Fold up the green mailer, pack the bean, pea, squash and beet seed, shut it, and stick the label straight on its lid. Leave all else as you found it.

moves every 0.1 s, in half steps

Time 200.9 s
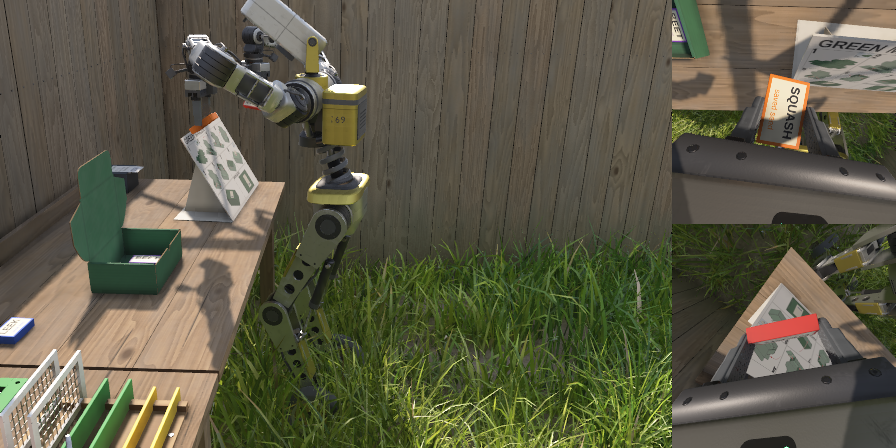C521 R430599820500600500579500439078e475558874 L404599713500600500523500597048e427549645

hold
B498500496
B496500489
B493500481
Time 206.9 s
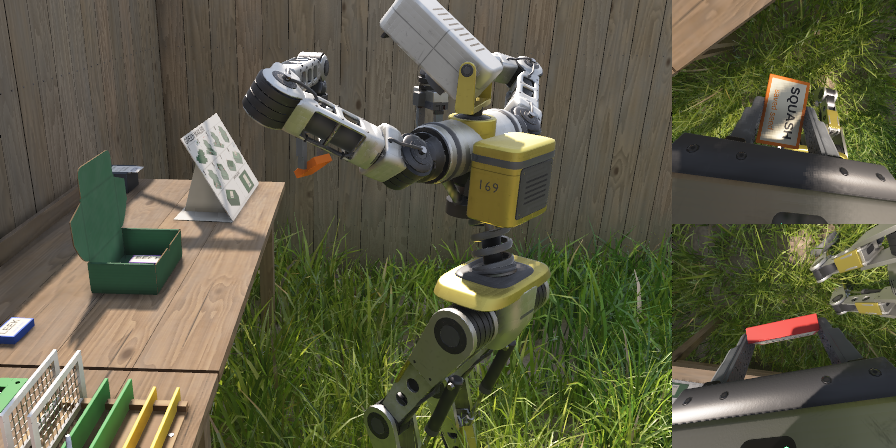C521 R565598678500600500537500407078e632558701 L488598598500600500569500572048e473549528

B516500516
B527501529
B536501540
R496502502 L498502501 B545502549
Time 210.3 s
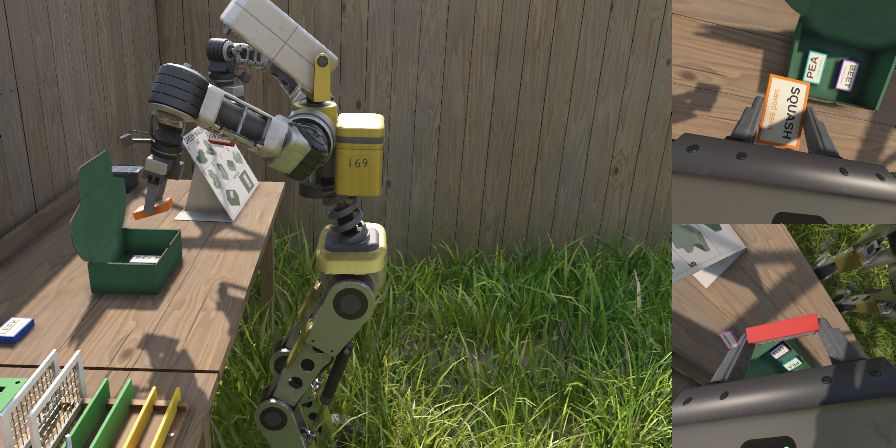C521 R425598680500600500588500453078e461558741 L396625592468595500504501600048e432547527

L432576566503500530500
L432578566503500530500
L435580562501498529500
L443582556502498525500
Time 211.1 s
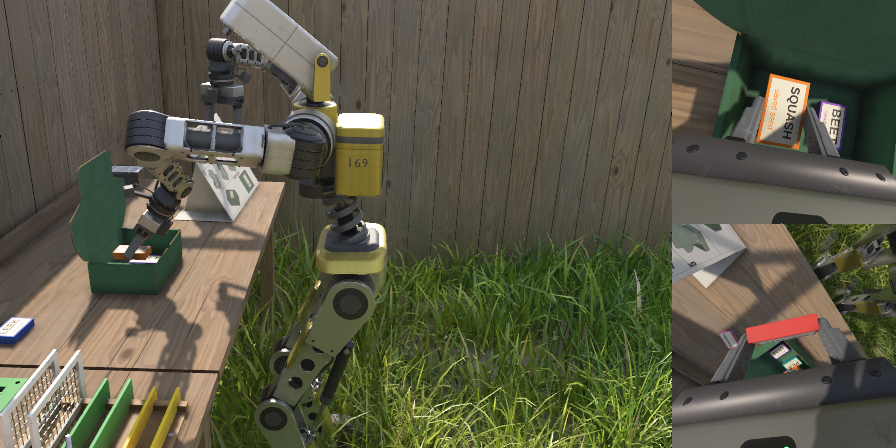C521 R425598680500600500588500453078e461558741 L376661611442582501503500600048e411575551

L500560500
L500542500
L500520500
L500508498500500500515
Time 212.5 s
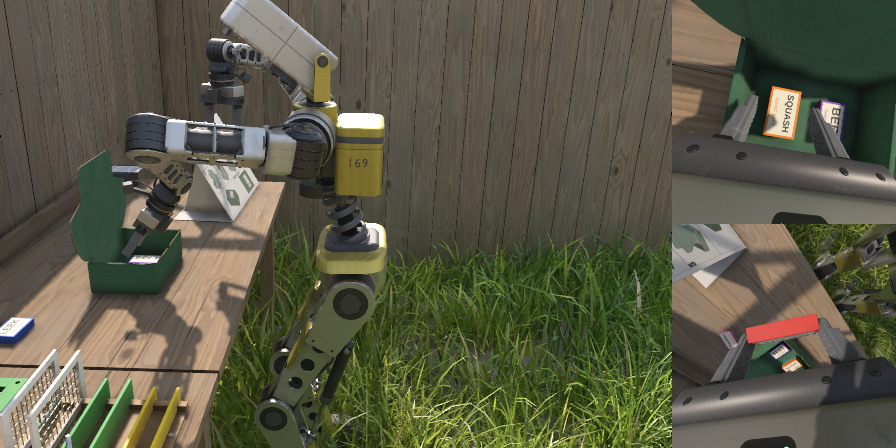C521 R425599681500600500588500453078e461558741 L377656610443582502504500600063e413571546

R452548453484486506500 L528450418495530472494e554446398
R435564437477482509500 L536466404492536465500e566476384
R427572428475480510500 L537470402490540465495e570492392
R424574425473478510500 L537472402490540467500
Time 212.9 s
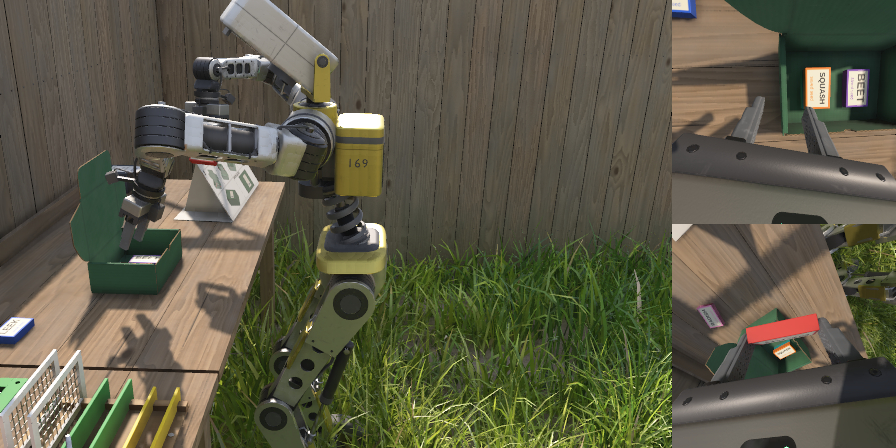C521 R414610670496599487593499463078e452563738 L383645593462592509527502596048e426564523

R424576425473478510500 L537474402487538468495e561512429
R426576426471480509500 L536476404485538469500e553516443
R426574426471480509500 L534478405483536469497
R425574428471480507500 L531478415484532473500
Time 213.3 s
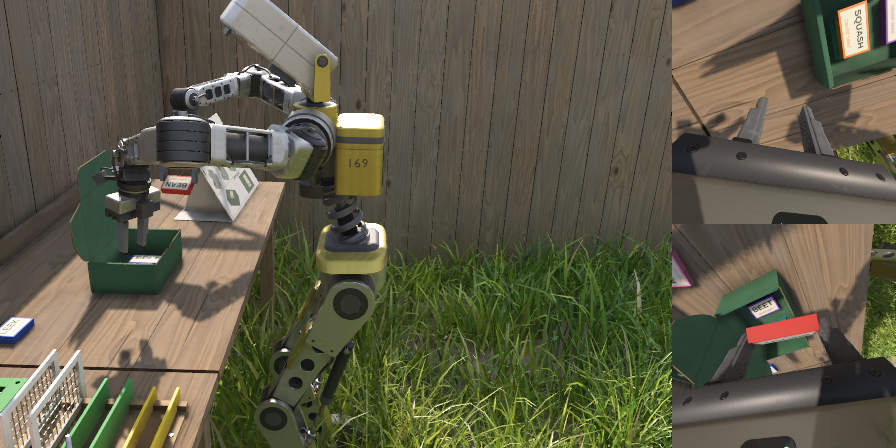C521 R398626654494594466598498478078e440572732 L391639572486599507554501584040e438565510

R425574428472480505500 L526482430487526478500
R427574428472480505500 L514490458491516487500
R434578434474482506500
R455586456483488504500
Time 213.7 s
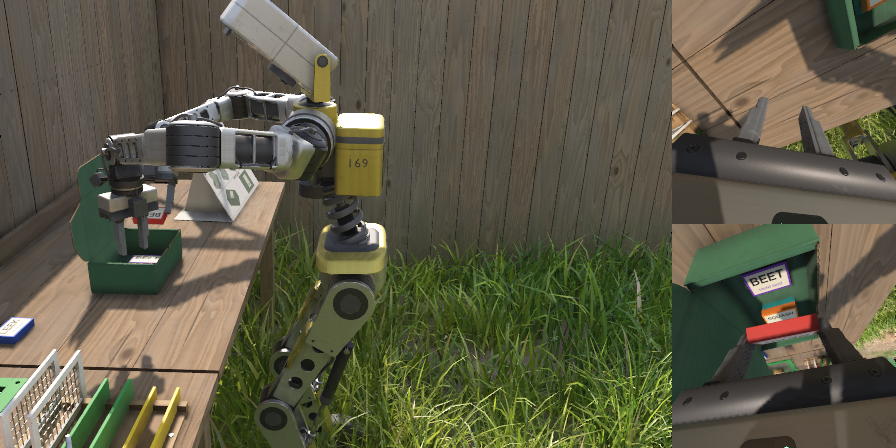C521 R383643639498585447600499493078e429587720 L395636560500600501567500575040e442566507

R477594478491494502500
R490592491
R497584497e497540481
R498566500500500502500e501530488
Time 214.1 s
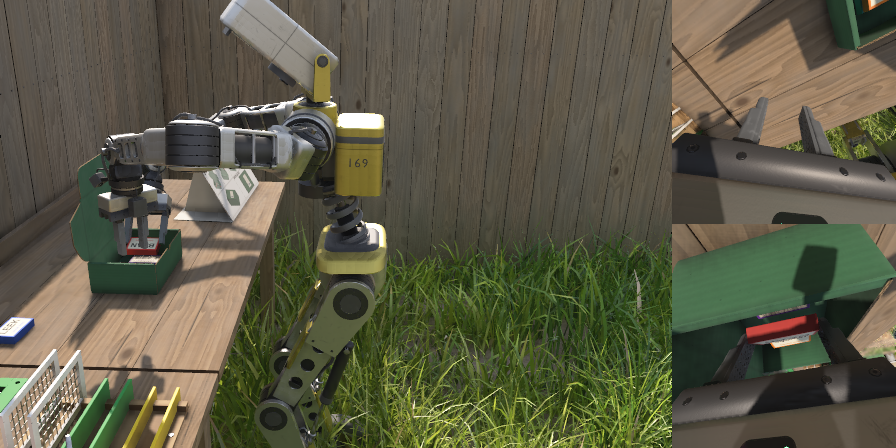C521 R378662634499582442600499498078e428599715 L395636560500600500566500575040e442566507

R500546500e502522492
R500522502
R501512504502500499514
R500506502502500500500
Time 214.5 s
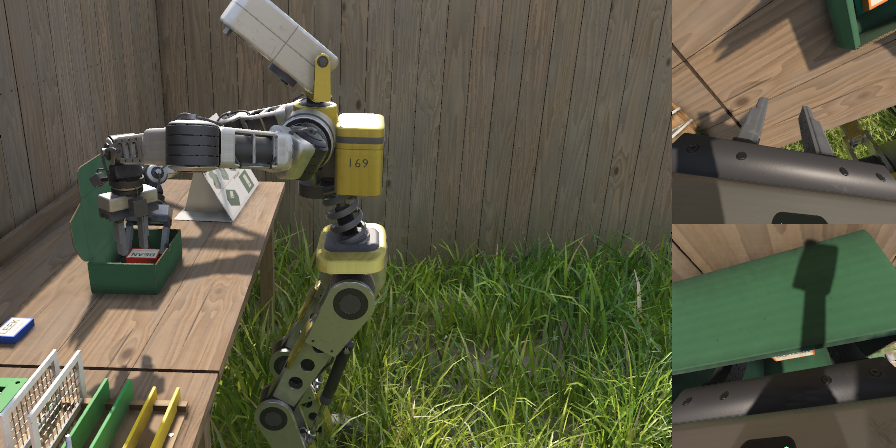C521 R378670634499581442600500498093e428602713 L395636560500600500566500575040e442566507

hold
hold
hold
hold
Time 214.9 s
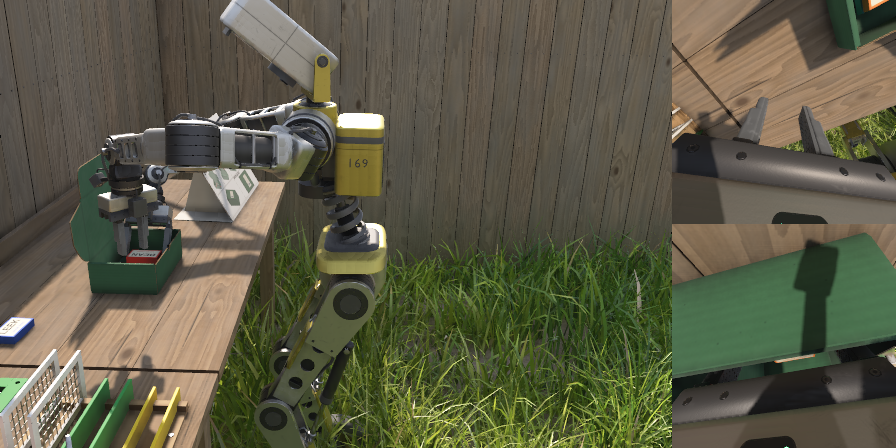C521 R378671634498581442600500498093e428602713 L395636560500600500566500575040e442566507

R500464500 L489480528509510504500
R500428500 L479460559521522507500
R500406508 L472446580528530511500
R502402517502500499489 L468440589532534514500e484488517
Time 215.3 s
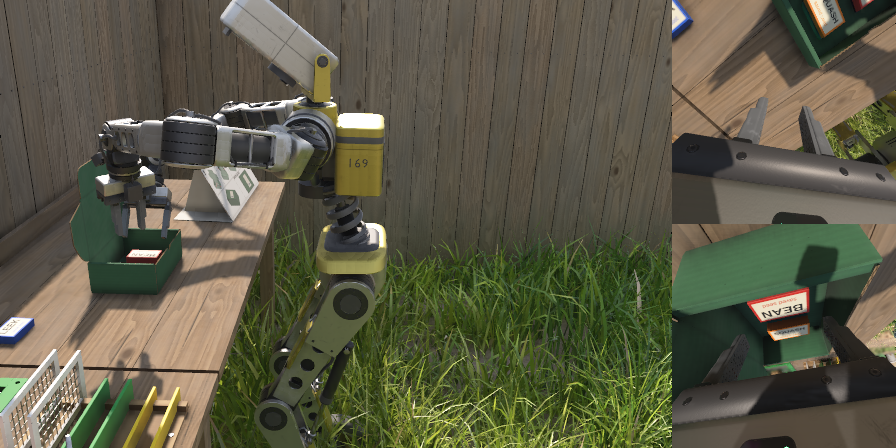C521 R378655635498582442600500498088e428595716 L391627573495599516578494562040e440565509

R500404543509500498500 L463436590535536515500e481490518
R500410566513500499489 L459434583535538515497e479496519
R499414580513502497500 L450438570535538515500e474504520
R497418586515502498487 L438442557533536515500
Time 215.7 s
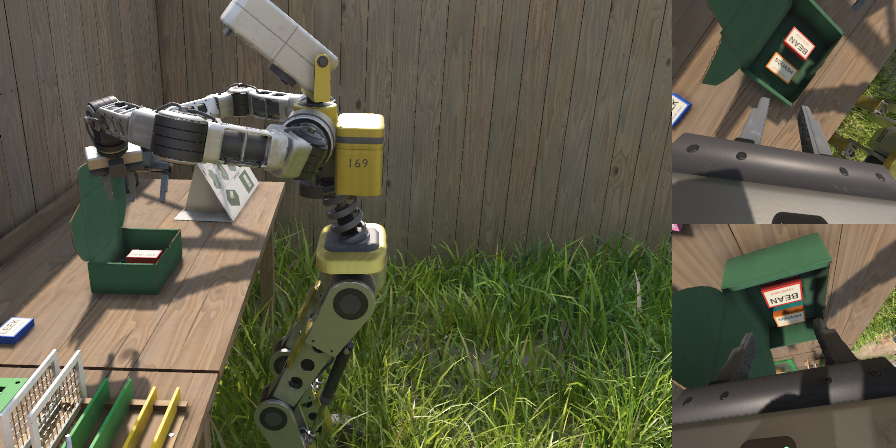C521 R378638647498586449600500497071e432583724 L382615589493591540592490539037e435564513

R485424585517500498500 L430448540532534514500
R470434579519500499487 L427454527530532514500
R443450562521502499500 L424458514530530512500
R425468545521502497491 L424462508528528511500
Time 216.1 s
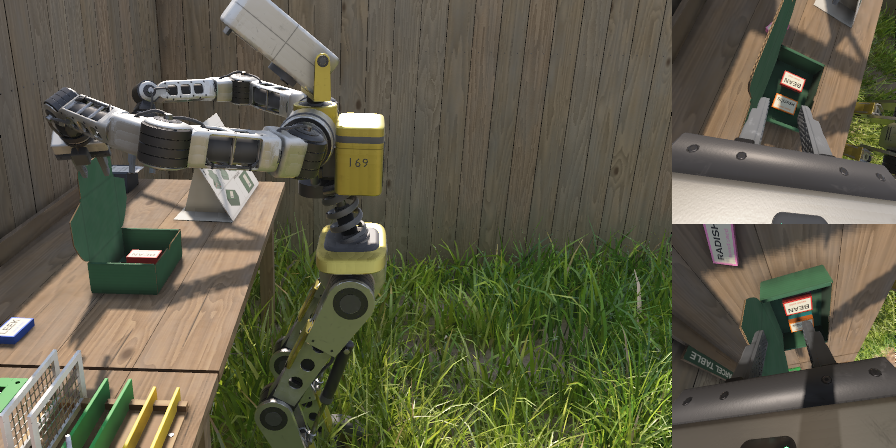C521 R371623664499592461600500496045e433575724 L367604595498579561599493513037e427568520

R422488530517500498500 L431466505524524512500
R432498518513500499500 L443472504518520511500e465504551
R459502508508500500500 L467482502511512507500
hold
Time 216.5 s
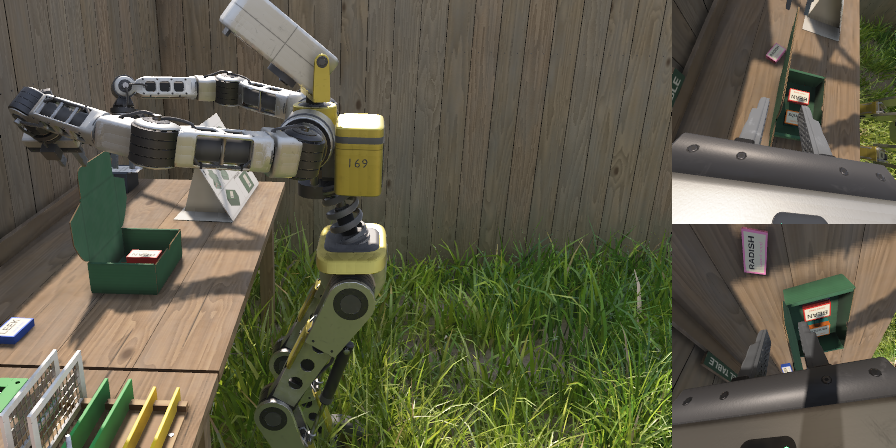C521 R357622669500595470600498495036e425573712 L355598596503570572600499497037e420570530

R498500500
hold
R500506500 L499504504
R500524494500502500500e500502500 L497522522500500498500
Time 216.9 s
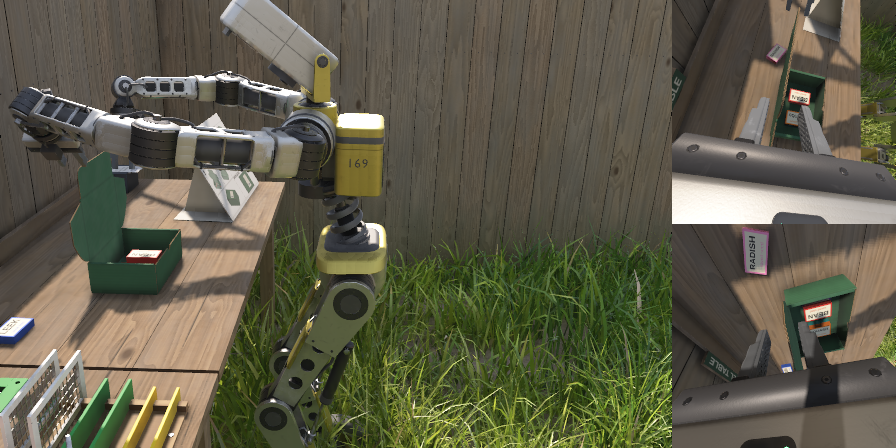C521 R358623669500595470600499495036e425574712 L355599597503570572600499498037e420570530

R499544487500504500500 L498540541499500496500
R499548485 L498550549499500496500
R501542488 L501546548
R500526490 L502538540
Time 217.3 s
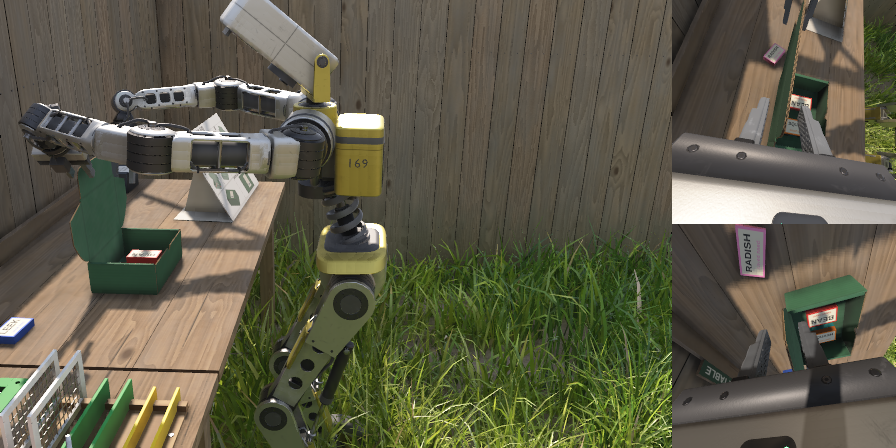C521 R358632666500595470600499494036e424577711 L355609607504570571600496497037e417575535

R500514494 L503526530
L501514515
R500502500500500498464 L499504504500498500463
L500500498
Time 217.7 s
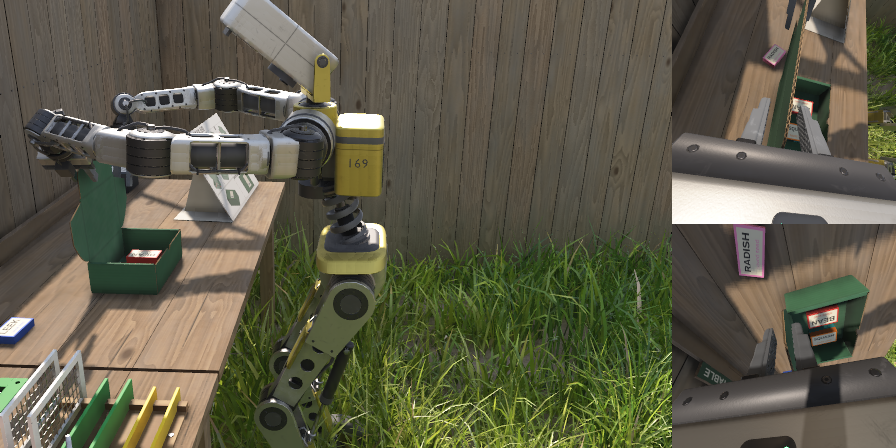C521 R357633665500596470600498494006e424577711 L355611610504570572600496498019e416576536

R500500500500500500500 L500500498500500500500
R500500500
L500500500500500502500
L504500499500500516500
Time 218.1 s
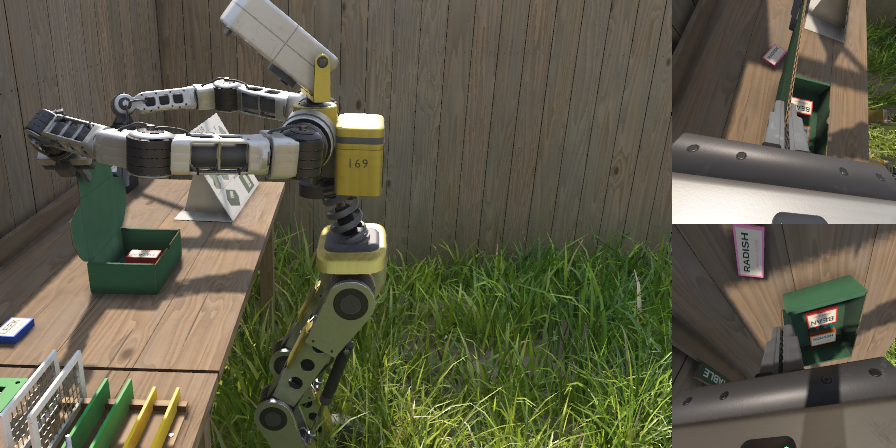C521 R358633665500596470600498494002e424578710 L355611610503570572600498498002e416576536

L511502499502500535500e530492446
L515504498501500556500
L519508499502500568500
L519512497500500574500
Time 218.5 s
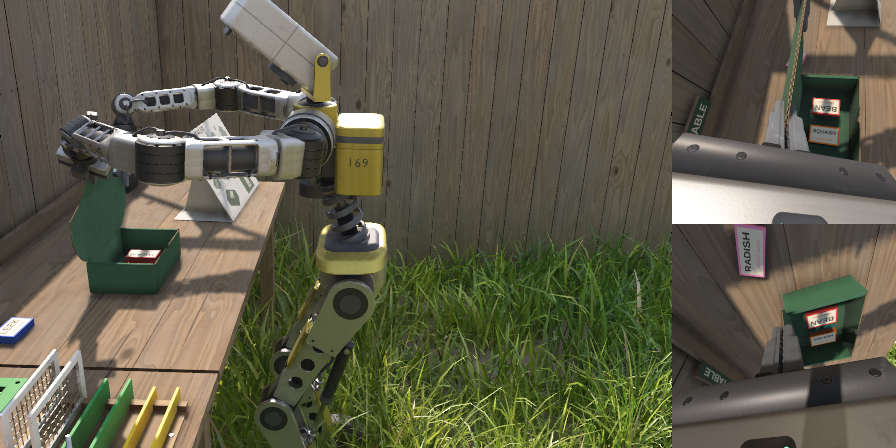C521 R357633665499596470600499494002e424577711 L359612610473564572592540498002e424576522

L517516496501498579500e549502442
L515516498501500570500e539488460
L511514497502500552500e524492477
L506512500501500537500e515522483
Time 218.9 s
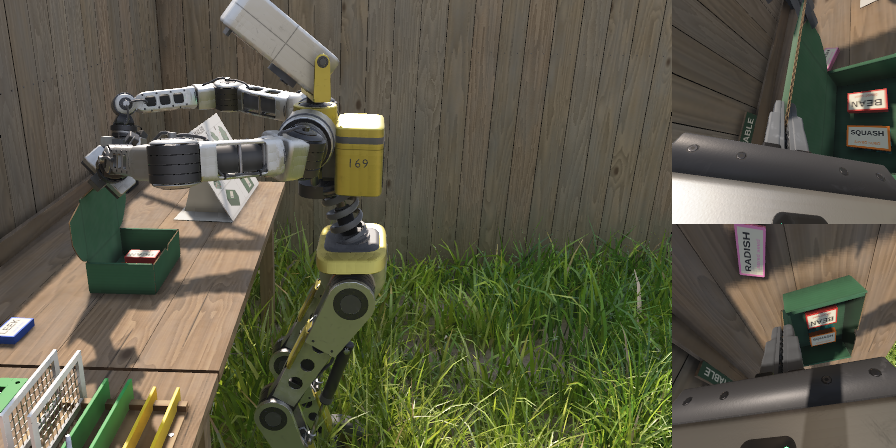C521 R357633665499596470600499494002e424577711 L362614610449546573566575499002e432575513

L506512500501500531500e513558483
Re499498498 L504512499501500531500e516578483
L504512499501500531500
L504512499502500533500
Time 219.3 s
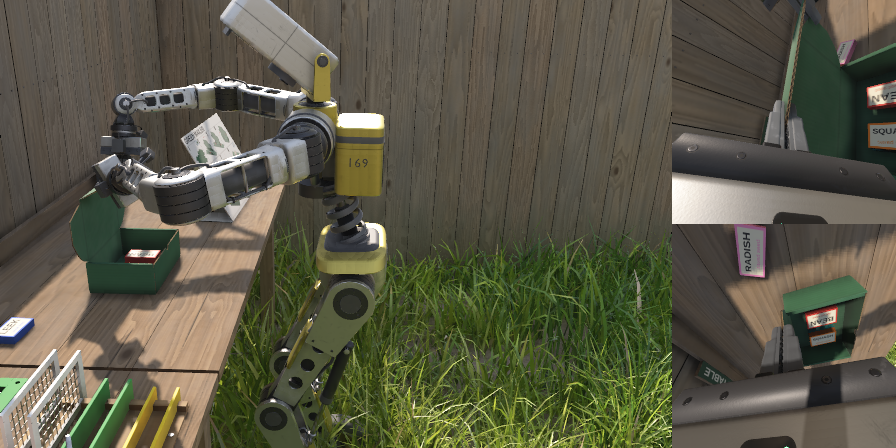C521 R357633665499596470600499494002e424577711 L364616610439531573543590499002e436589510

L502514500502500540500
L502516500502502544500
L502516500501502546500
L501516502502500548500
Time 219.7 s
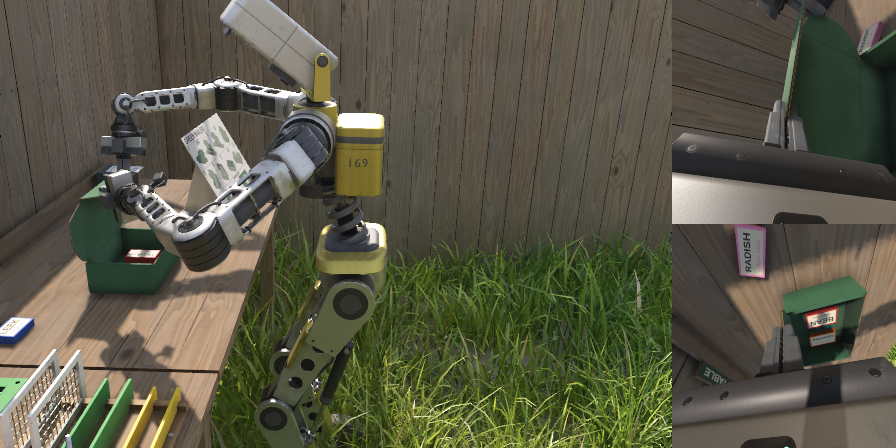C521 R357633666499596471600499494002e424577711 L364619610432508573512599500002e443610511

L500516502502500552500
L498516501502502558500
L496516501502502560500
L496518501502500560500
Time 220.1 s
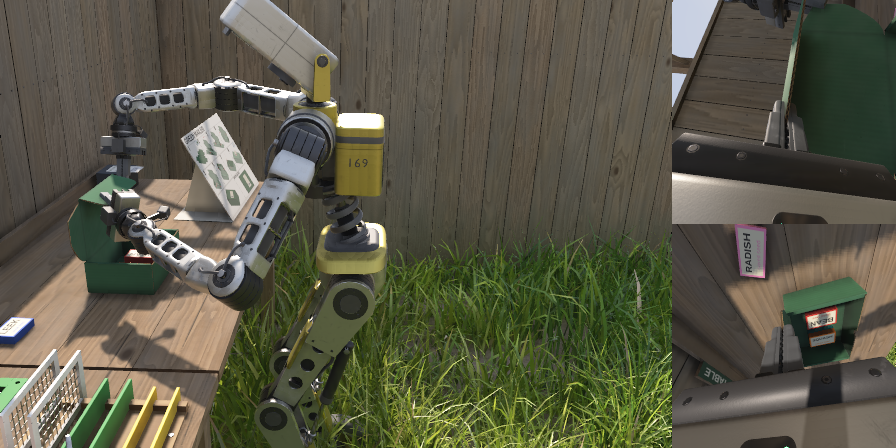C521 R357633666499596471600499494002e424577711 L364623609436480574470596500002e455636523

L495518503503500563500
L495516503503498552500
L497510503502498535500
L497506503501500519500
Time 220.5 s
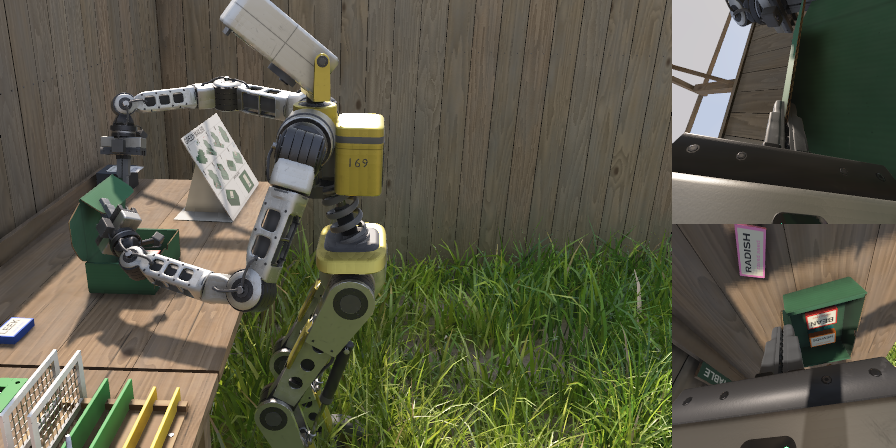C521 R357633665499596471600499494002e424577711 L363626609445459573441581501002e460649542

hold
hold
L500500502
L501492502500500475500
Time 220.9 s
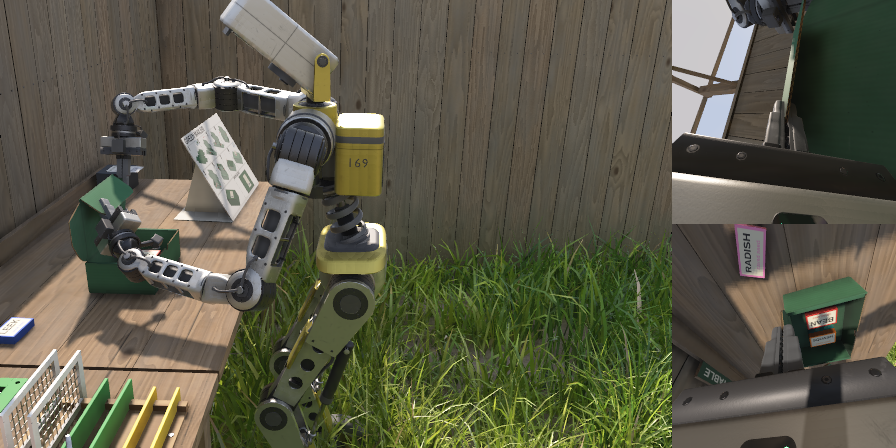C521 R357633666499596471600499494002e424577711 L363626610445460573442581501002e460649543

L505482503498500442500
L508478502499502430500
L506480501499502436500
L504480501500502440500
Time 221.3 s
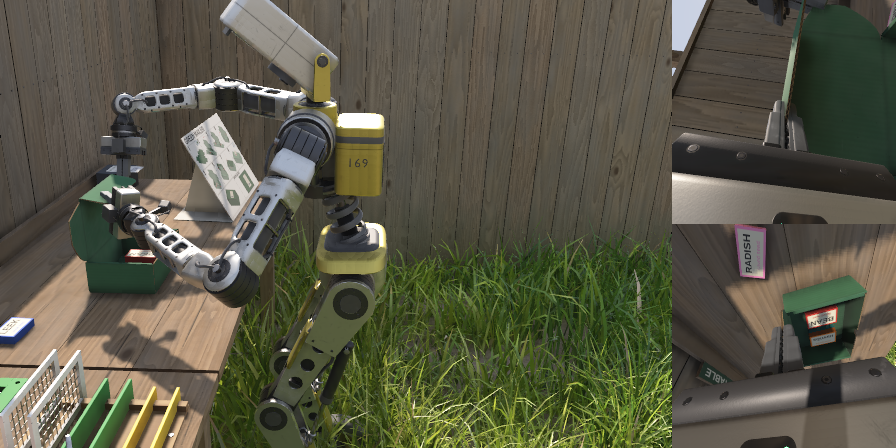C521 R357633666499595470600499493002e424577711 L364621610432492573488599500002e453633521

L502480500500502442500e434368434
L498484500499502446500e444382461
L496484501500502449500e454394478
L496486501500500451500e461406492
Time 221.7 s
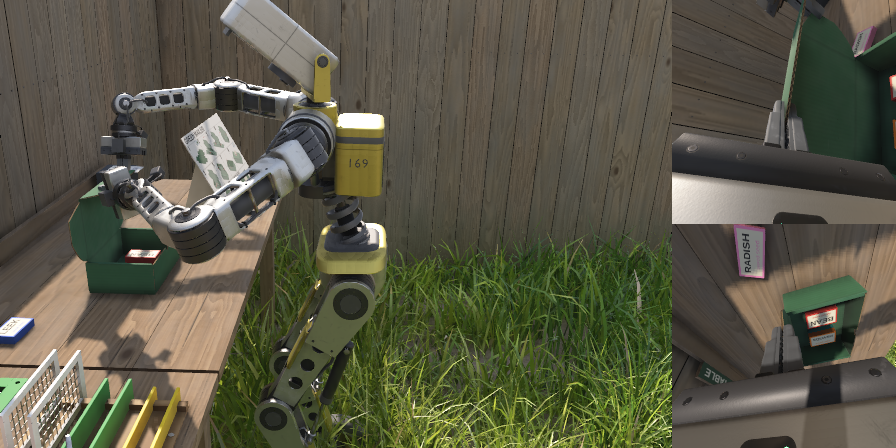C521 R357633666500595470600498493002e424577711 L364617610435520573528596499002e441606510

L496490501501500463500e476438498
L498496501501500478528e485464502
L498498501501500486500
L498498501500500490500
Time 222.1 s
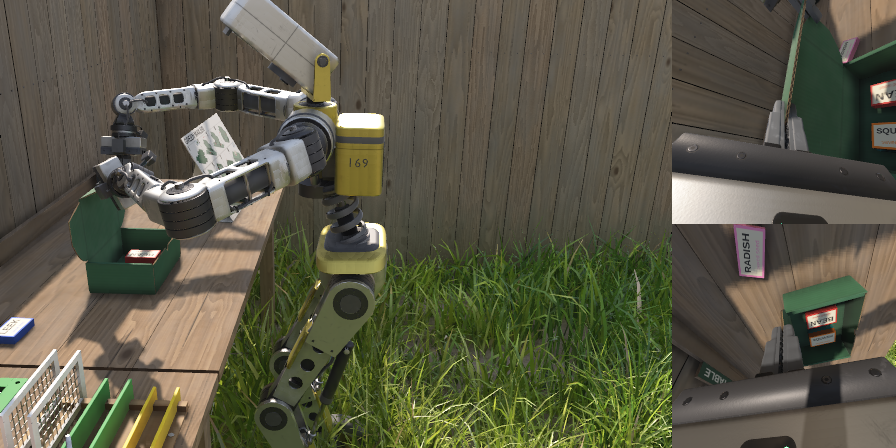C521 R357633666500595470600498493002e424577711 L363616610439530573543590499002e437595509

L500500502
L500502502500500498500
hold
hold
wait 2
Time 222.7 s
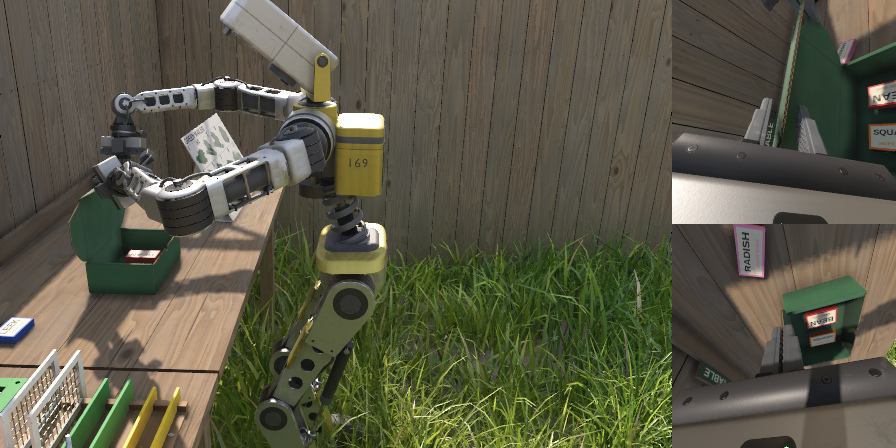C521 R357633665500595470600498494002e424577711 L363616610440532573545589499030e437594510

L520488476500500500503
L542478449500500498506
L544478431497496489500
L533484426489492477500
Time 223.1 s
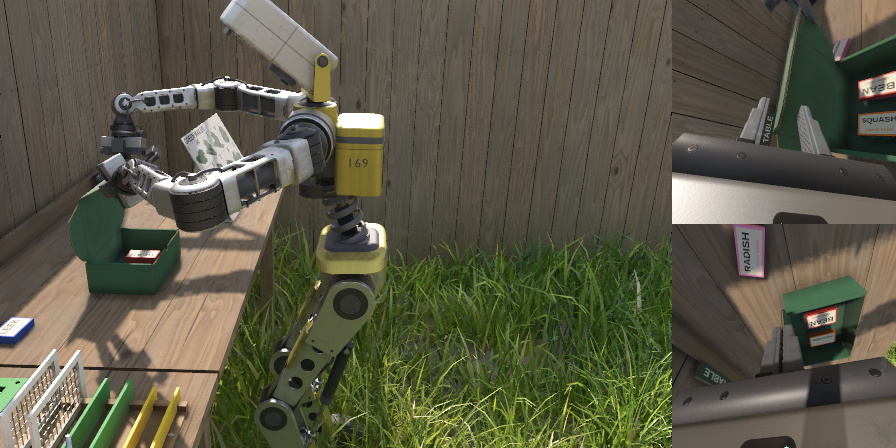C521 R357633665500596470600498494002e424577711 L370613600440535572548588499036e445588503

L510500426482488456500
L490514432474484438500
L478520441472484431500
L471522450470482429500
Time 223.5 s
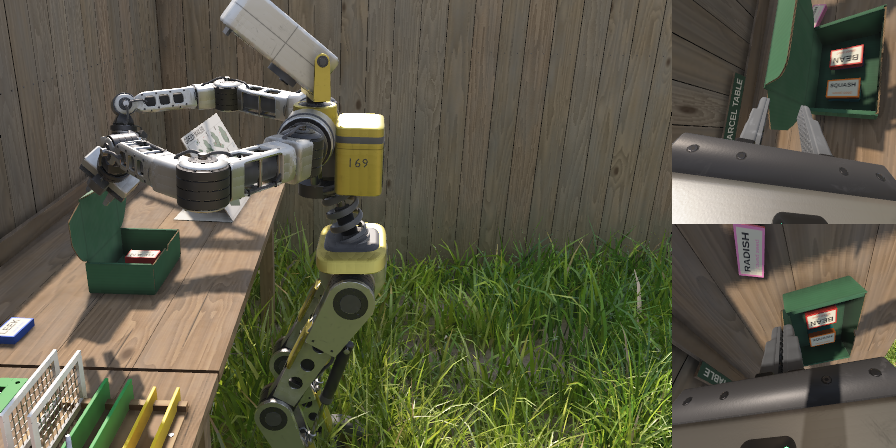C521 R357633665500595470600498494002e424577711 L370614587450563560575566493036e445580503

L461524459470482431500
L453524472471482433500
L452524484475484442500
L454520493477486451500
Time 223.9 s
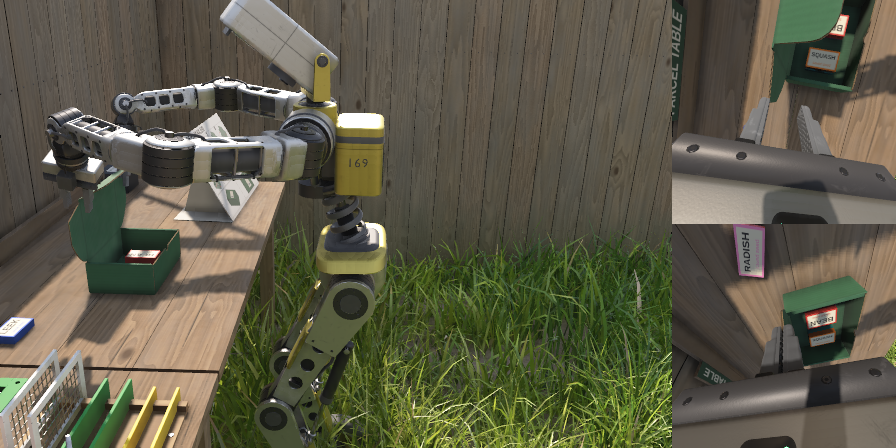C521 R357633665500595470600498494002e424577711 L360620579487592537599515496036e427575519

L464516495482490463500
L482508498
hold
L499500498500498502500
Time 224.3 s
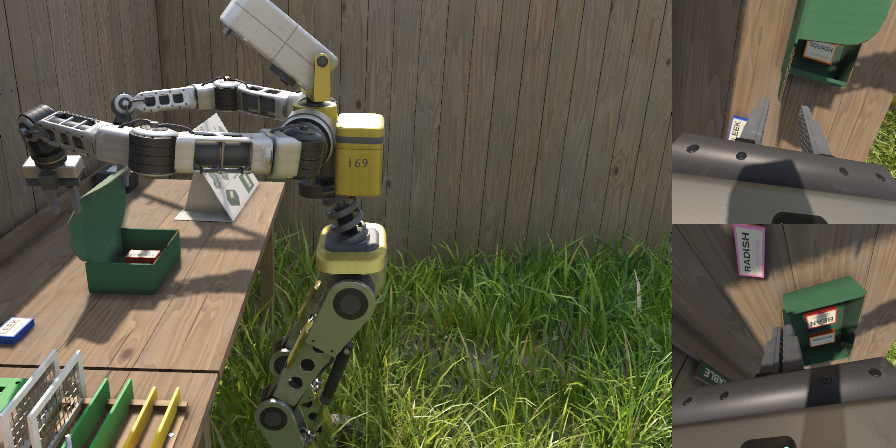C521 R357633665500596470600498494002e424577711 L355622579502595530600498500036e419574530

hold
L497512503
L495534511500498500500
L494548515500496500500
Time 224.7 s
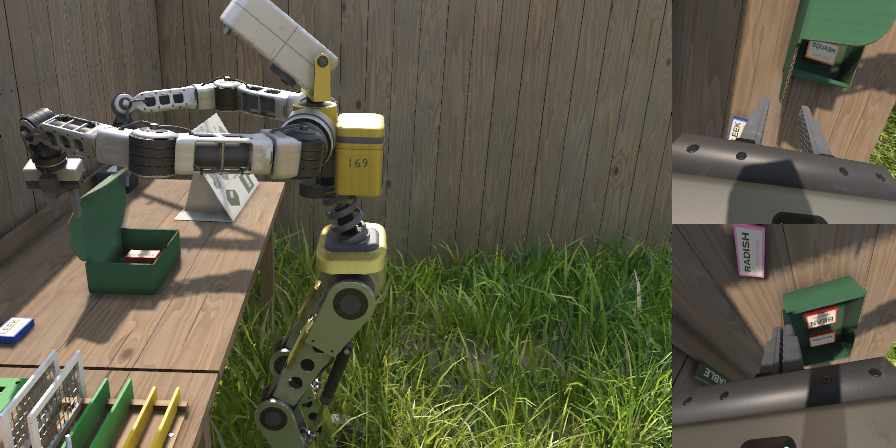C521 R357633665500595470600498494002e424577711 L355625580501596530600498501036e418575531

L497546514e494512507
L500534510
L500520506
L501512504
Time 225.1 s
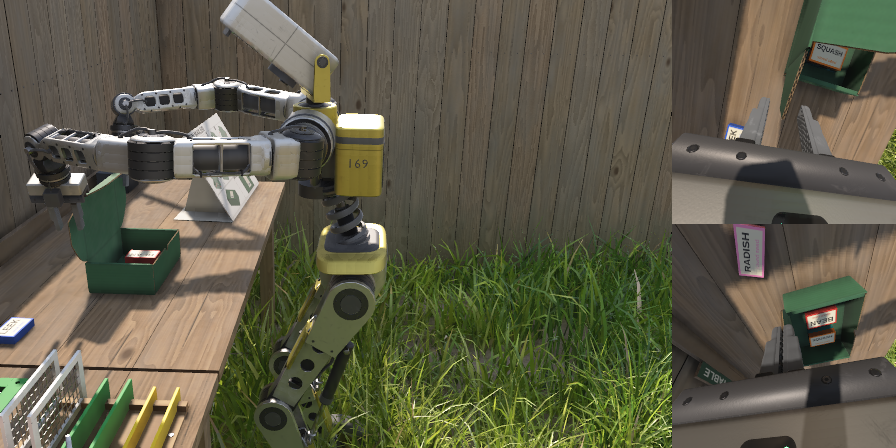C521 R357633665500595470600498494002e424577711 L354632582501596530600498502036e418578532

hold
L500500500500500500464
hold
hold
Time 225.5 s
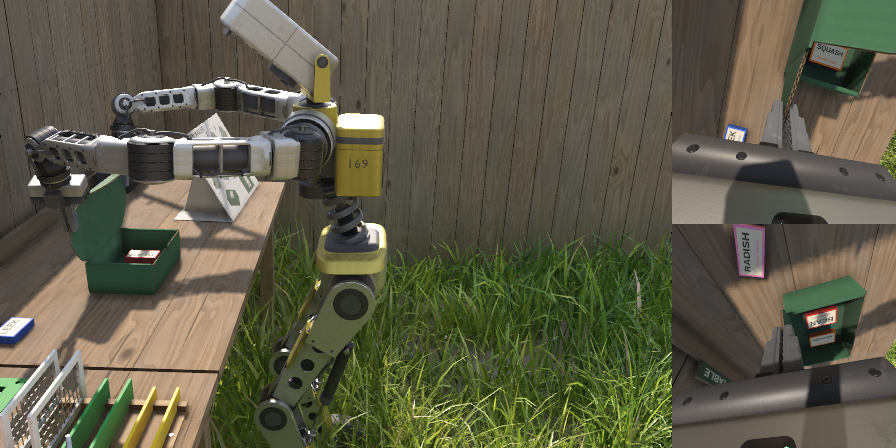C521 R357633665500595470600498494002e424577711 L354633582501596530600498502002e418578532

hold
R502500499500506500500 L502500500500496500500
R504500499500516500500 L506500500500486500500
R511500497500534500500 L516500502500470500500
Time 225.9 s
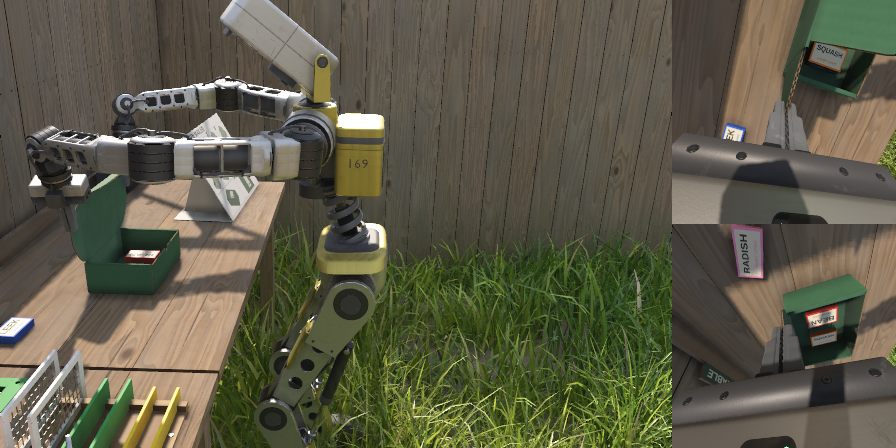C521 R358633665498596470599498488002e424577712 L355633582500596530600498507002e418578531

R525500492502556500500 L527500507498448500500
R534500486502572500500 L536500513498428500500
R536498478502582500500 L538500520498418500500e524476469
R534498471502588499500 L536500528498414500500e514470487
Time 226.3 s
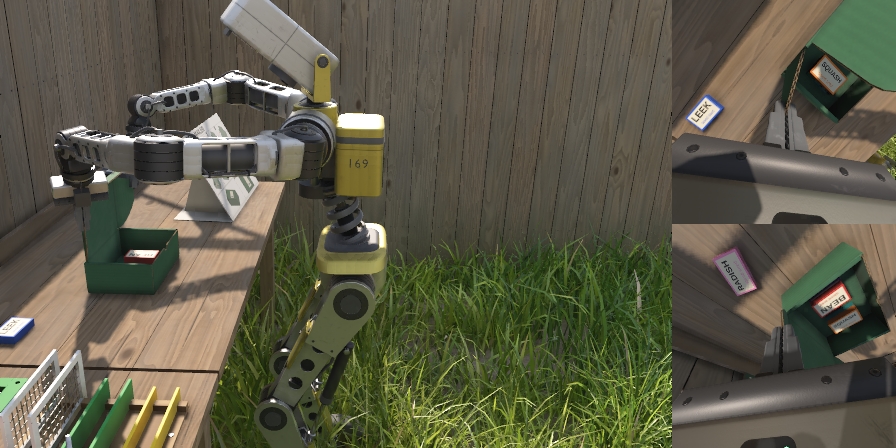C521 R363633663486596475586499449002e430572720 L361633584487596526589499546002e424575523

R531498466500588498500 L533500533499412498500e500470506
R526500463500586498500 L530500538499414498500
R518500459502584499500 L521500538499418498500
R512500460502578499500 L515500539498424500500
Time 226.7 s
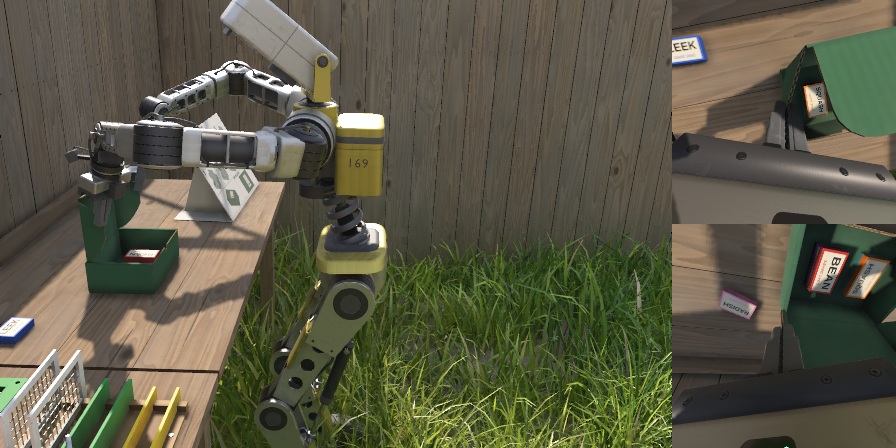C521 R370633656474596489537499407002e428565715 L368633591475596513543499590002e422569527

R506500467500566500500 L508500533498434500500
R504502476500548502500 L506502526500450502500e482484539
R511508488501526513500 L513508514501474513500
R521514497500510525500 L522514503500492525500
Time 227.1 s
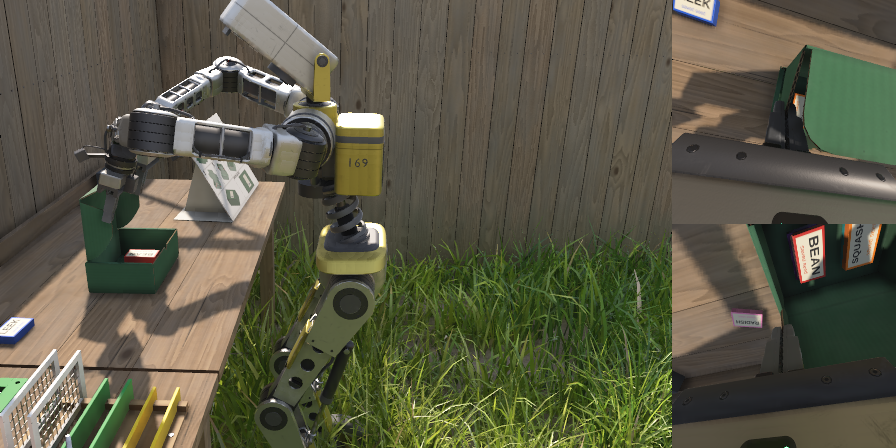C521 R371633650470595502495500400002e425562708 L369633597470595500500500600002e419566533

R527520500501502531500 L527520499501500531500
R529524499502500533500 L530526497500500535500
R529528499503500538500 L530530497501500537500
R529532501502500540500e492518492 L530534497501500539500
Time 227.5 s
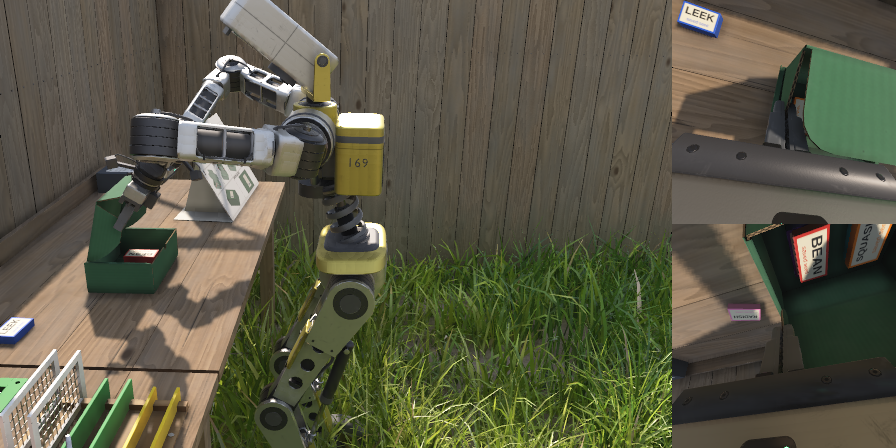C521 R378639649444583503494499400002e427563711 L376638597444583501500499600002e420569530

R525532500503502538500e485526486 L525534498501498537500
R521530499502502533500e482536483 L521532499502498533500
R515526499501502529500e483538485 L516528500501500527500
R510522500501502523500e486536482 L512524501501500523500
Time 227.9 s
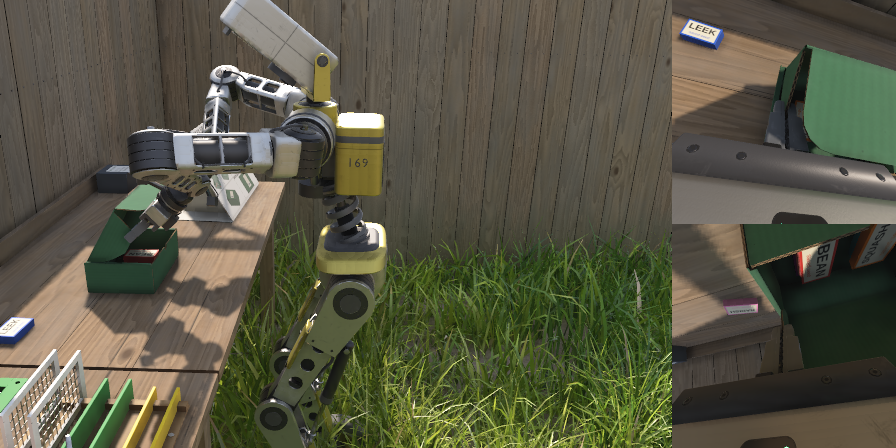C521 R382644649426567503494498400002e423570708 L381644597426567501500499600002e418577531

R506514500501500515500 L508518500502500515500
R502508499502500509500 L504512501502500509500
L502506500
R500502500
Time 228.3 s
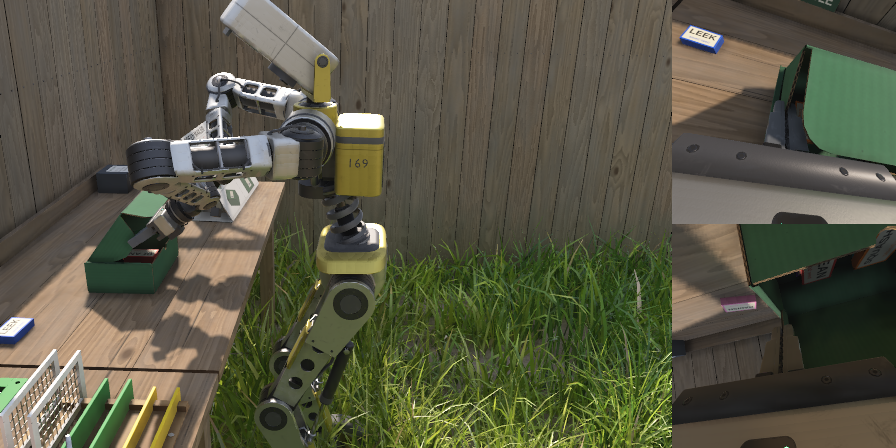C521 R384647649419558503494498400002e422574706 L382647597419558501500498600002e417581533

hold
hold
L499502496498504500514
L500502492496506499500e504488491
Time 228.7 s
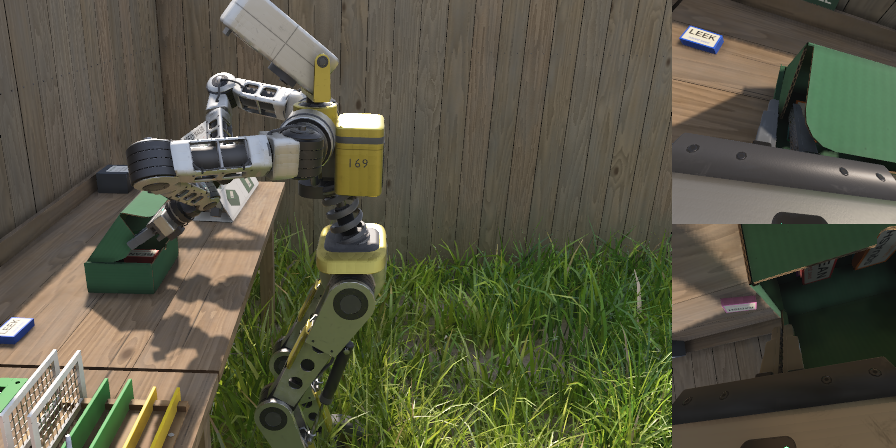C521 R384647649419559503494498400002e422574706 L382647596419558502502499600016e417581532

L498500491
L503496497
L523482498
L542468490500502494506
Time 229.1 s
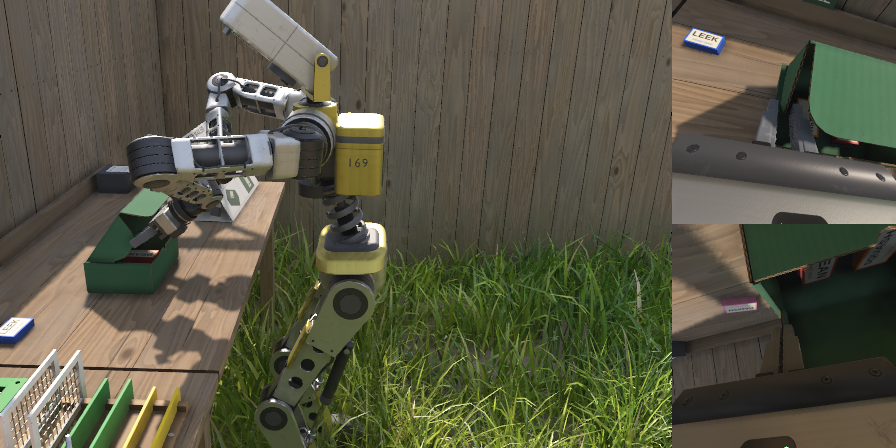C521 R384647649420559503494498400002e422573706 L386645595419559503503500600021e418579531

L532470461495506470500
L513476437494514449509e578428408
L503466455496532450500
L501454488497550462500
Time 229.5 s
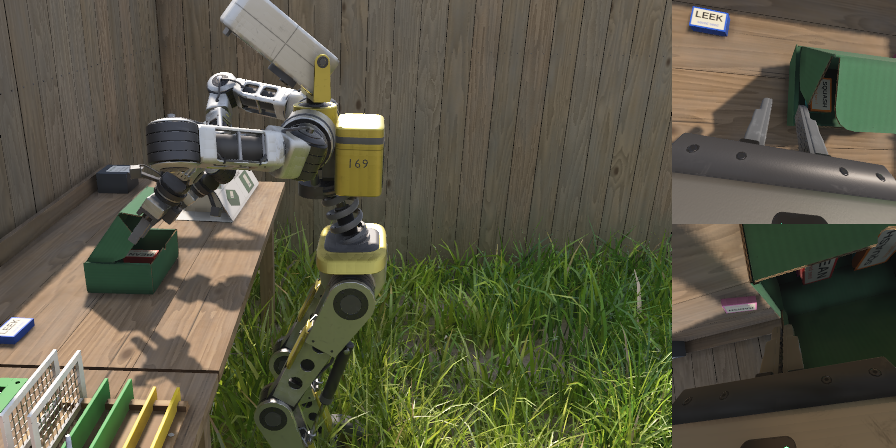C521 R384647649419559503494498400002e422574706 L389637586443581512521500598031e432567515

L499448506495558470510
L498450510495560472500
L497452512497560472500
L495456519497564472510e489510503
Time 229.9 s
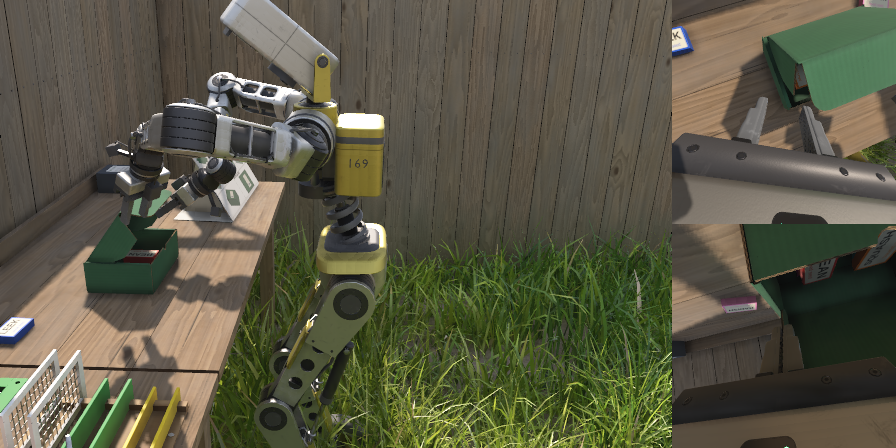C521 R384647649419559503494498400002e422574706 L388626588470591529560495580050e440560511

L493460535496574468500e453522532
L489472553495580464506e426516564
L485488570496574468500e415508592
L481504578497564472506
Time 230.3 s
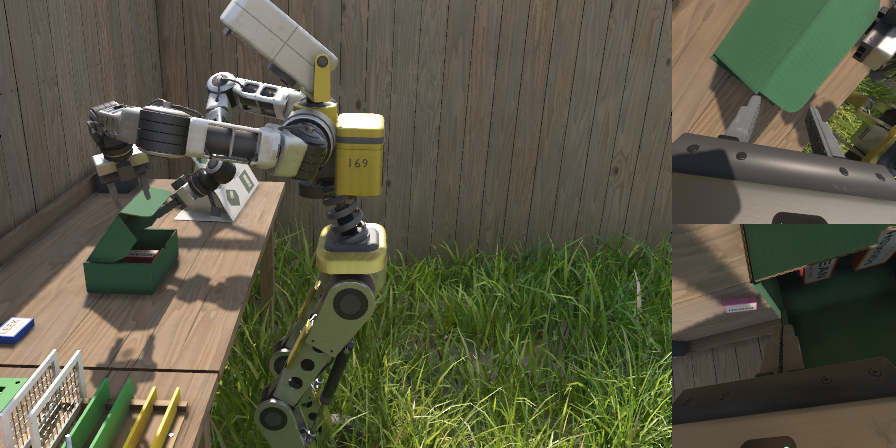C521 R384647649419559503494498400002e422574706 L385622600510594531590478537062e426563523

L479512577498558477500
L477512575499552479505
L479512569499548481500
L482510555498538483500
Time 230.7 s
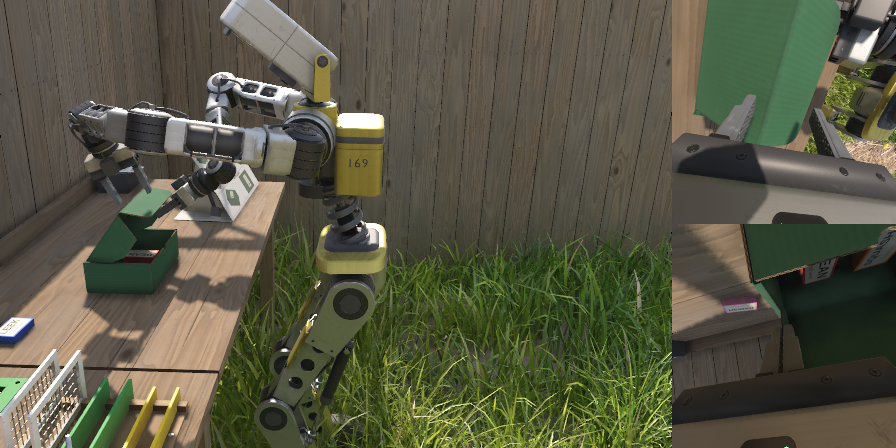C521 R384647649419559503494498400002e422574706 L381624614534591523593464505068e412569550

L491506529498520491500
L496502507
hold
hold
